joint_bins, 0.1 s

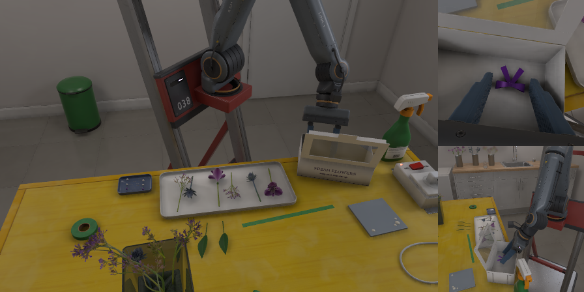R joints -2 13 136 -60 35 -59, 507 -118 23, 21 -49 -85, -92 -39 0, 59. Torso joints 568. Camera 744 -954 707, -47 64 -61, 81 59 0

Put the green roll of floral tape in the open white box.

128 121 127 137 132 117 117 128
